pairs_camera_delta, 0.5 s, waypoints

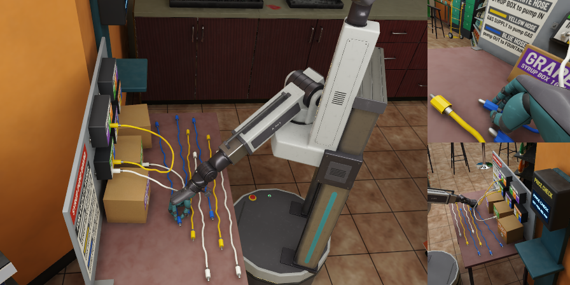R -148 313 1633, -10 91 40, -96 3 -29, 11, tips 15 35 121, 24 62 123, 6 59 123, -8 30 74, -17 31 66. Base. Camera 2095, 6 -74 -66

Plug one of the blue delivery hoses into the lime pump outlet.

position x=+8 y=-6 z=-9 rotation rx=+0.6 ry=+1.8 rz=+0.3 grip=-11 thumb thumb_x=+1 thumb_y=+17 thumb_z=-6 index index_x=-1 index_y=-8 index_z=-2 middle middle_x=+0 middle_y=-10 middle_z=-4 ring ring_x=+0 ring_y=-2 ring_z=-7 little little_x=+1 little_y=-1 little_z=-7 | base forward=+0 left=+0 turn_left=+0.0
